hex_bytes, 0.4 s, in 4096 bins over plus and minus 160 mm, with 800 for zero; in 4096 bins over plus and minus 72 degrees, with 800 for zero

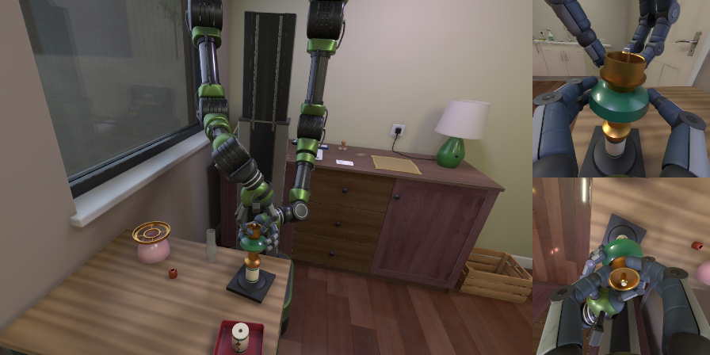R -4 447 629, 0 100 -1, -100 0 -9, 26, tips 0 -21 143, 12 14 143, -12 29 147. L -8 496 640, -37 -2 -93, -93 3 36, 67, tips 0 43 145, 12 -40 146, -12 -44 146. Base. Camera 1420, 2 41 91, 100 -6 0

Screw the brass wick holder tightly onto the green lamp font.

8797F37D580081C806F26800800800800800800800800800800800800800800800955800800800800800800800800800800800800
